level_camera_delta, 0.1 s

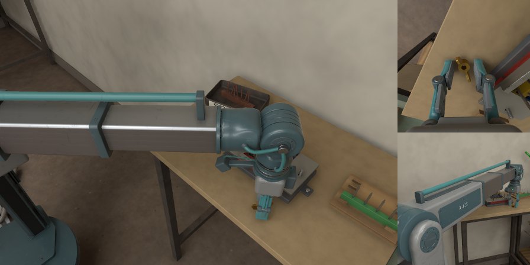R 127 590 364, 0 100 0, 18 0 98, 34. Base. Camera 609, -2 71 71, 100 2 0

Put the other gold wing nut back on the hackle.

R500502500
